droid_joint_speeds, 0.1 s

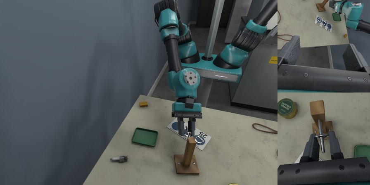R joints -12 58 85 -125 10 -81, 846 24 129, 69 25 -68, 42 -90 9, 24. L joints 2 -4 126 59 16 118, 473 269 338, 76 -40 -52, -19 -89 41, 94. Camera 1189 54 563, -68 -41 -61, -46 88 -8

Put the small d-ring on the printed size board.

[0.02, -0.13, 0.18, -0.26, 0.02, 0.26, 1.00, -0.01, -0.01, 0.00, 0.00, 0.00, 0.00, 0.00]
